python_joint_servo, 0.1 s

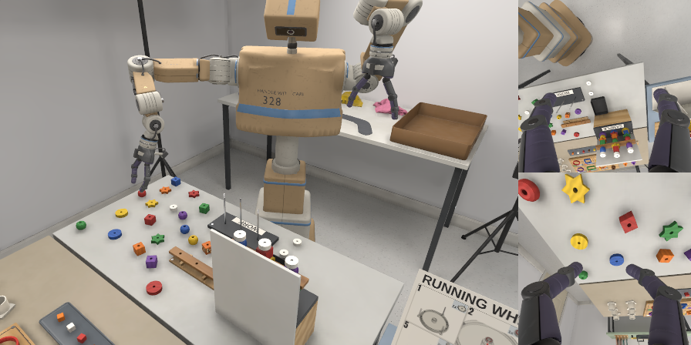R joints 108 75 -125 112 -67 -25 78, 359 -527 949, 27 -27 -92, 70 72 0, 58, tips 0 -38 146, 0 37 147. L joints 157 14 -136 87 -77 62 12, 377 248 1284, 3 0 -100, 65 76 2, 126, tips 0 75 146, 0 -74 147. Torso joints 575. Base. Camera 1410 29 1630, -87 -9 -49, -11 99 1
right.servo_j([1.885, 1.308, -2.183, 1.951, -1.171, -0.429, 1.365])
right.gripper.move(0.058)
right.move_thumb(0.000, -0.038, 0.146)
right.move_index(0.000, 0.037, 0.147)
left.servo_j([2.736, 0.251, -2.381, 1.511, -1.341, 1.079, 0.213])
left.gripper.move(0.126)
left.move_thumb(0.000, 0.075, 0.146)
left.move_index(0.000, -0.074, 0.147)
torso.move(0.575)
base.move(0.000, 0.000, 0.000)

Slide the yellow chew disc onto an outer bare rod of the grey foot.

right.servo_j([1.745, 1.351, -2.209, 1.800, -0.942, -0.479, 1.202])
left.servo_j([2.732, 0.254, -2.385, 1.513, -1.333, 1.081, 0.688])
torso.move(0.576)
